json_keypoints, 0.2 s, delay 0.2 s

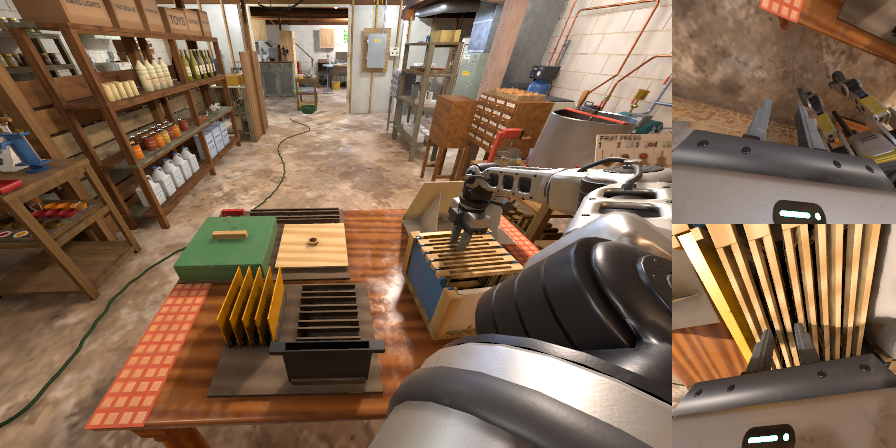R 229 -702 187, 0 0 -100, -77 63 0, 30. L 410 191 329, 0 0 -100, -63 -77 0, 34. Base. Head -46 36. Camera 101 -63 646, 57 -58 -58, -72 -70 0
{"right": {"points": [228.9, -702.4, 307.3, 248.6, -718.1, 187.3, 210.0, -686.5, 187.2]}, "left": {"points": [409.8, 190.8, 448.9, 392.9, 169.7, 328.9, 426.9, 211.3, 328.9]}, "base": [0.0, 0.0, 0.000], "head": [-0.800, 0.620]}

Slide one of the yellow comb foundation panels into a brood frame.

{"right": {"points": [258.0, -652.6, 326.8, 275.1, -661.8, 206.9, 242.2, -643.0, 206.7]}}
